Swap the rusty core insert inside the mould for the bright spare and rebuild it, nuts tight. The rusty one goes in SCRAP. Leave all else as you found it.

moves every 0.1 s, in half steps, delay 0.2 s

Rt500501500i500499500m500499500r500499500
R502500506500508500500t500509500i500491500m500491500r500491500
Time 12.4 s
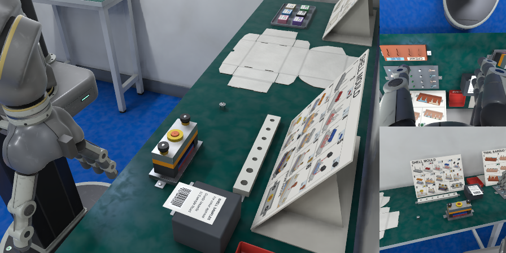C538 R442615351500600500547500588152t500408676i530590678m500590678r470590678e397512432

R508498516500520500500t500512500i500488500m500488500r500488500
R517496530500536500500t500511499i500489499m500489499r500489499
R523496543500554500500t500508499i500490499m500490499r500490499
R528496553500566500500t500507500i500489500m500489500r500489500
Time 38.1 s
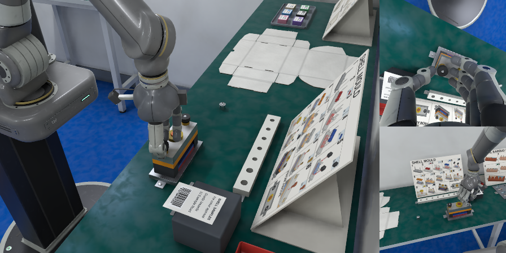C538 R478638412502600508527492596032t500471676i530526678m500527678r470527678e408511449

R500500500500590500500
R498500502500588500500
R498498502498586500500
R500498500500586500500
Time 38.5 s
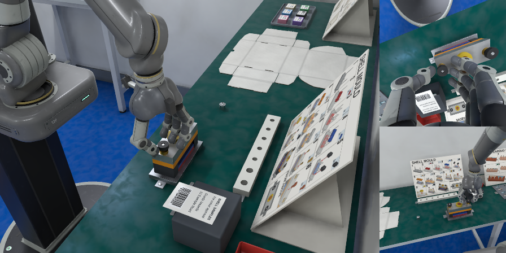C538 R478638412506600505583492555032t500471676i530526678m500527678r470527678e406510451

R500500500500586500500
R500500500500586500500
R500500502500584500500
R500500502500584500500
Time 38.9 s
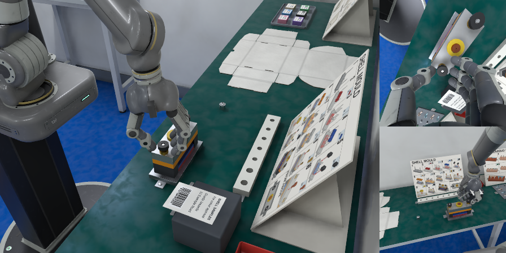C538 R478638412508600500599492492032t500471676i530526678m500527678r470527678e405510453

R500500500498586500500
R500500500498586500500
R500500502500586500500
R502500502500586500500
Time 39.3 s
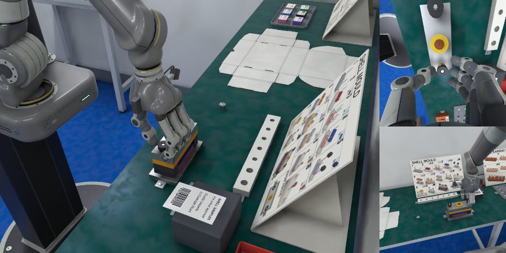C538 R478638412506600494574492433032t500471676i530526678m500527678r470527678e405510454

R502500500500588500500
R500500500500592500500
R500500500500596500500e520504513
R502500500500598500500
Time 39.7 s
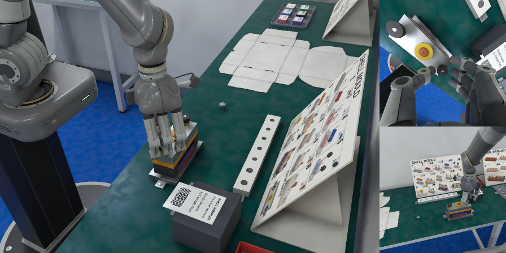C538 R478638413501600492516492402032t500471676i530526678m500527678r470527678e408510455

R502500500500600500500
R500500498498604500500
R500500500500608500500
R502500500500610500500
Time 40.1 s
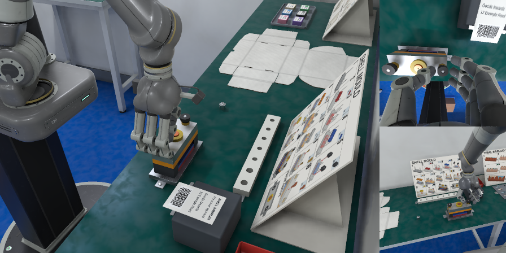C538 R478638412496600494443492418032t500471676i530526678m500527678r470527678e413511457

R502500498500612500500
R500500498500614500500
R498500500500616500500
R498500498500614500500
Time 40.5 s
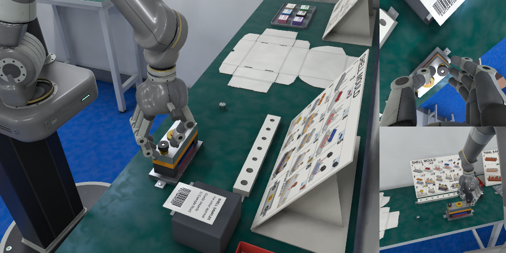C538 R479638412492600499401492490032t500471676i530526678m500527678r470527678e417513459

R500500498500614500500
R500500498500600500500
R498502500500566502500e519508527
R498502500500542502500e533516549
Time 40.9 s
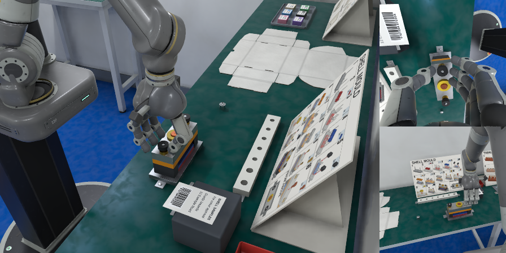C538 R478638412495600505429492570032t500471676i530526678m500527678r470527678e419514461

R500500502500534500500e540522561
R500500500500534500500e542528563
R500500498500534500500e544534563
R500502500500534500500t500502500i500498500m500497500r500497500e546540563
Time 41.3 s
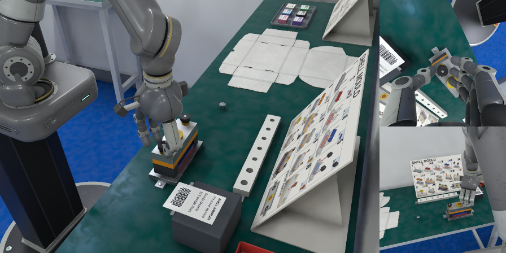C538 R478638413496600507457492590032t500471676i530526678m500527678r470527678e428518473

R498502500500538500500t500505500i500495500m500495500r500495500e552548566
R498500500500542500500m500495500r500495500e560562570
R500500500500544500500t500504500i500496500m500496500r500496500e566576570
R500502500500544500500t500506498i500498499m500497499r500497499e568590566
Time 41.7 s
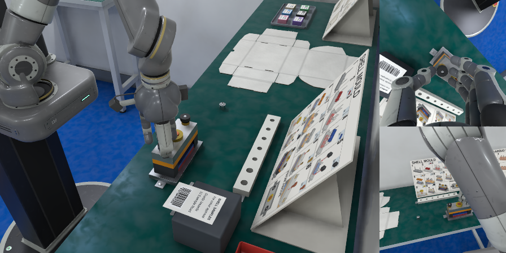C538 R478638412499600508485492599027t500474676i530524678m500524678r470523678e439529488

R500502500500542500500t500517493i500493497m500491496r500492497e566598556
R500502500500530500500t500525489i500489496m500486495r500488496e545572535
Rt500522491r500491497
R500500502502502500500i500494498m500485495r500494498
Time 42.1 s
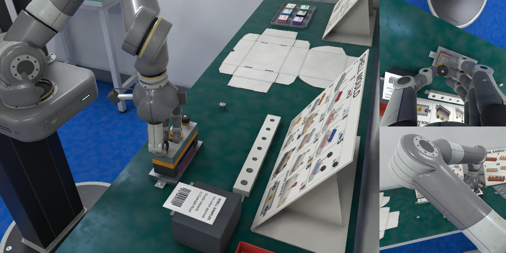C538 R478638412501600507517493598022t500477675i530518676m500523678r470517676e452548500

Rt500518493i500498500m500484495r500498500
Rt500514495i500501501m500487497r500501501
R500500504500464500500t500511496i500503501m500489497r500503501
R502500504500416500500t500509497i500504501m500490497r500504501
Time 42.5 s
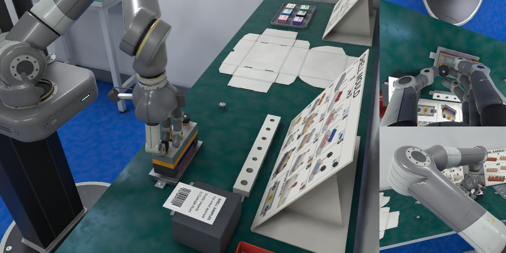C538 R478638412502600508520492598021t500479674i530511674m500524678r470510674e452548500

R502500504502390500500t500507498i500504502m500491498r500505502
R500500504500382500500t500506498i500504501
R500500504500382500500i500502501
R500500504500382500500t500506498r500502500
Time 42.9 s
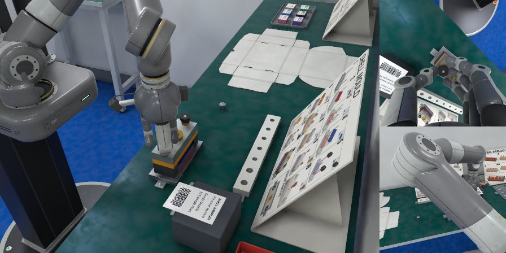C538 R478638412497600508459492591022t500478675i530515676m500523678r470514676e445536493

R498500502500382500500i500501501m500493498r500501500e447444458
R498500502498382500500t500507498m500492498
R498502502498382500500t500508498
R498500502500382500500i500499500
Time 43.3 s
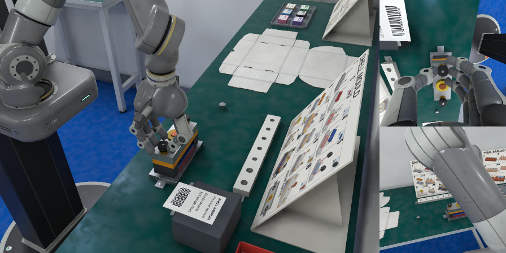C538 R479638412492600502404492525022t500477675i530517677m500522678r470516677e434525484

R498500500500382500500
R498502500500382500500
R498500500500382500500t500507498i500501500m500493498
R498500500500382498500t500506498m500494498r500501500
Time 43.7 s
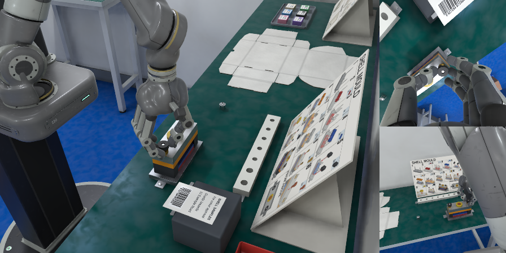C538 R479638413493600495419492441022t500477676i530516677m500522678r470516677e423517475

R498500498500386498500t500505498
R498500498500388500500
R498500498500394500500t500507498m500493498
R500500498500400498500t500509497i500499499m500492497r500498499
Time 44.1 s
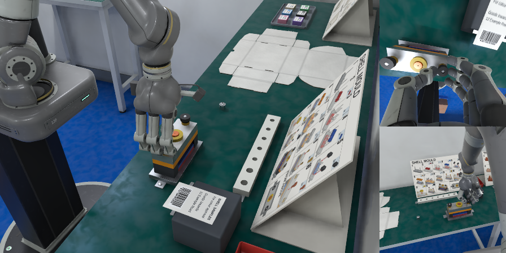C538 R478638413499600492493492401022t500476675i530517677m500522678r470517677e413512465

R500500498500404498500t500511496i500498499m500491497
R500500498500408498500i500498499
R502498496500408498500t500511497i500498500m500489497r500498500
R502498496500408498500t500512496i500498499m500488496
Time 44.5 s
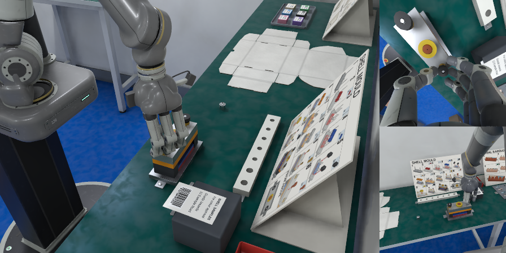C538 R478638413504600494562493422022t500478675i530516676m500523678r470516676e408510460

R502500496500412500500r500498500
R502500498500412498500t500510497i500499500m500489497
R504498498500412498500t500508498i500501501m500490498r500500501
R504498498498412498500t500507498r500501501
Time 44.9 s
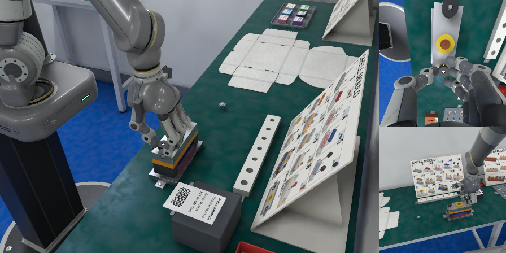C538 R478638413507600499597493477021t500479675i530514675m500524678r470514676e407510457

R506500498498412498500t500505499i500502501m500491498r500502501
R504498500500410500500t500503499i500502501m500492498r500503500e514504498
R504500500500410500500t500502499i500503501m500493498
R504500500500408498500t500501500i500503501m500494499r500503501
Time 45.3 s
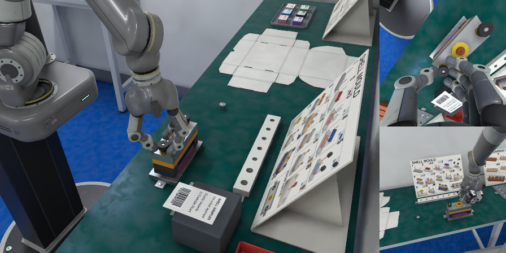C538 R478638412507600503591492542022t500478675i530516677m500524679r470515677e409510455

R504498500500406498500t500501500
R504500500500406500500t500504499m500492498
R504500500500402500500i500499500r500499500
R504498500500398498500m500494498
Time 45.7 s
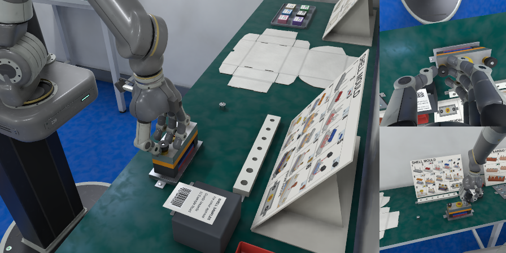C538 R478638412503600508543492590023t500476676i530518678m500523679r470518678e412511453

R502500502500420498500t500502500i500500499m500497499r500500499
R502500502500456498500t500499500i500501500m500501500r500501500
R502498502500478498500t500498500i500503500m500502500r500503500
R502498502498482500500t500497500i500504501m500503500r500504501
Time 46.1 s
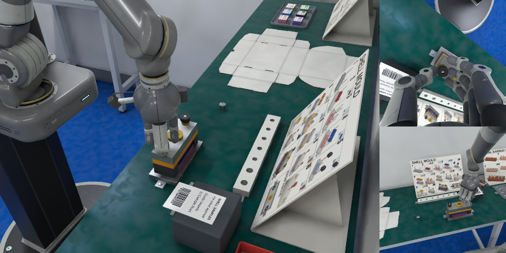C538 R478638412498600508485492599023t500476676i530518677m500522679r470517677e413512452

R502498500498484500500t500497500i500505501m500504500r500505501
R502498500500484498500t500496500i500506501m500504500r500507501
R502498498500484498500i500505500m500502500
R502498498500484500500t500499500r500504500
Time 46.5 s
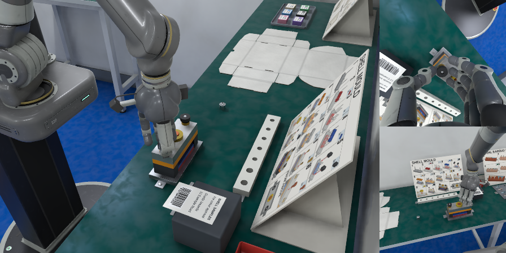C538 R478638413497600508470492595030t500472676i530522678m500526679r470522678e413512452

R502500500500486500500i500502500
R500500500500486500500
R498500500500486500500
R500500500500484500500
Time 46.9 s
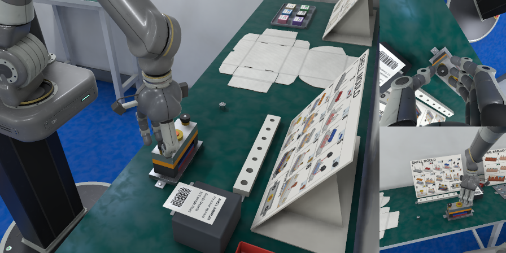C538 R478638412497600507459492591034t500470676i530526678m500527679r470527678e413512451

R500500500500484500500
R500500500500486500500e494500486
R500500500500486500500e487498474
R500500498500488500500e487498474
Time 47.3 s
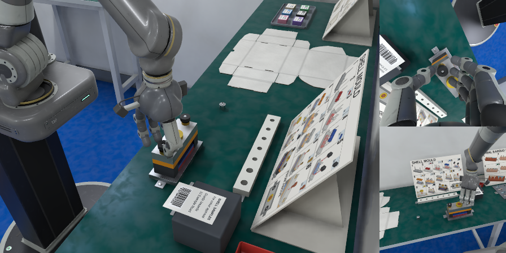C538 R478638412496600507448492585033t500470676i530526678m500527679r470527678e413512450

R500498500500492500500
hold
hold
hold
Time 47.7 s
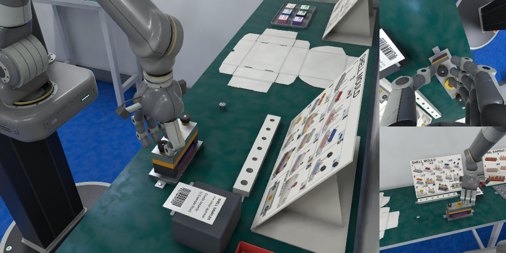C538 R478638412495600507442492581033t500470676i530526678m500527679r470527678e411512447

R500500500500546500500
R500500500500590500500
R498498500500602500500
R498498500500602500500
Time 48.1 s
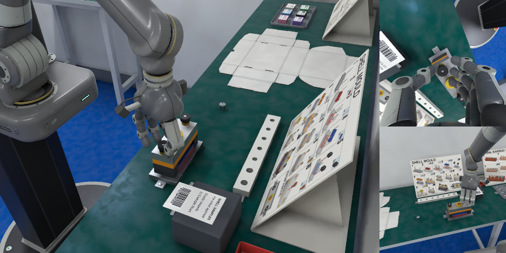C538 R478638412497600507463492593033t500470676i530526678m500527679r470527678e411511447

R498498500500598500500
R498500500500594500500
R500500500500592500500
R500500500500590500500
